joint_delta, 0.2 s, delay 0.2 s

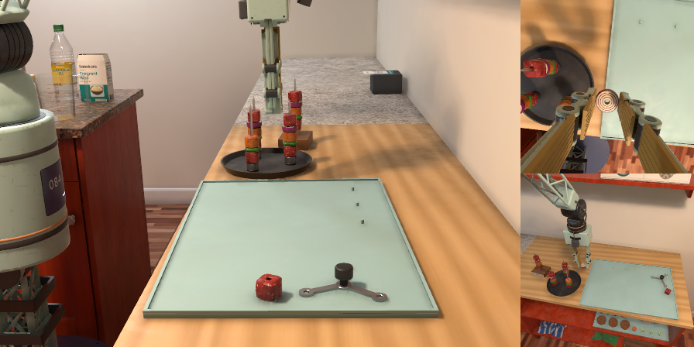R joints 11 27 114 -1 37 -9, 689 -134 1067, 2 -2 -100, -2 -100 1, 37. Torso joints 159. Base. Camera 744 -1412 1308, -7 95 -30, 100 6 -3

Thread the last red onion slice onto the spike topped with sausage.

R443460560512493547498 B500500500
